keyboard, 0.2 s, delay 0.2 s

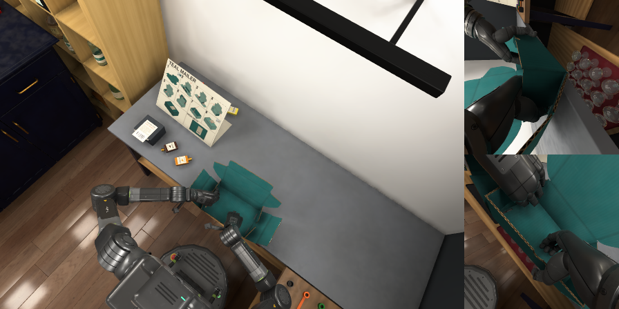R 94 1352 212, -4 99 -13, 28 14 95, 49, tips 15 19 124, 21 84 125, 5 81 125, -12 79 121, -28 81 110. L 13 1345 363, 40 71 59, -83 0 56, 0, tips 15 -39 124, 20 -52 125, 4 -53 124, -13 -52 122, -28 -51 110. Base. Camera 1374, 8 91 40, 100 -8 0

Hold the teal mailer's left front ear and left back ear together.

R> a3 r14 s4 x19 thumb 0 -1 0 index 0 -1 0 middle 0 -1 0 ring 0 -3 0 little 0 -3 0 L> f1 little 1 0 0
